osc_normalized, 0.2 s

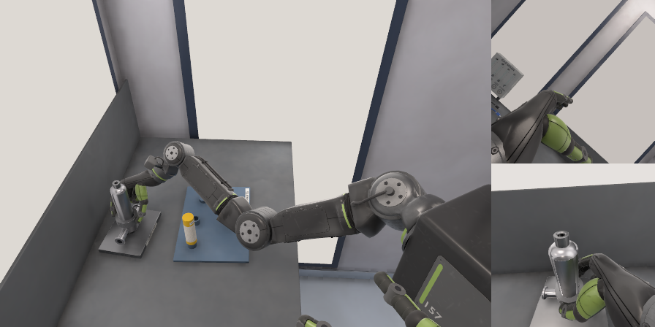R 519 -660 72, 47 41 -78, 67 -75 1, 54, tips 15 9 124, 24 78 126, 6 78 126, -10 41 66, -21 39 60. L 354 -23 503, 17 -98 -2, -96 -16 -23, 96, tips 15 12 123, 21 -106 124, 4 -106 125, -13 -107 122, -28 -104 102. Base. Camera 527 105 851, -33 -68 -65, -90 44 0

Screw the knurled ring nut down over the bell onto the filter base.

[0.003, 0.006, 0.002, 0.001, -0.001, -0.355, 0.22, 0.007, 0.092, -0.008, -0.005, -0.022, -0.005, 0.001, -0.021, -0.013, 0.000, 0.000, -0.010, -0.002, 0.000, -0.011, 0.000, 0.000, 0.000, 0.000, 0.000, 0.000, -1.00, 0.000, 0.000, 0.000, 0.000, 0.000, 0.000, 0.000, 0.000, 0.000, 0.000, 0.000, 0.000, 0.000, 0.000, 0.000, 0.000, 0.000, 0.000]
